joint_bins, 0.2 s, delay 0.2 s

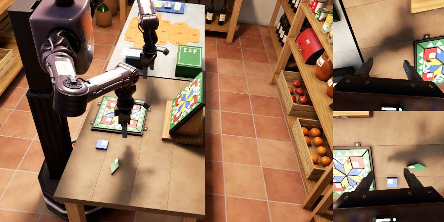R joints 112 70 -125 136 -75 -5 -26, 315 -260 122, 0 0 -100, -2 -100 0, 80. L joints 114 37 -128 121 -62 5 -31, 392 155 123, 0 0 -100, -34 -94 0, 80. Torso joints 750. Base. Camera 421 -1185 1073, 5 74 -67, 100 0 7

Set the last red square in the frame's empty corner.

done
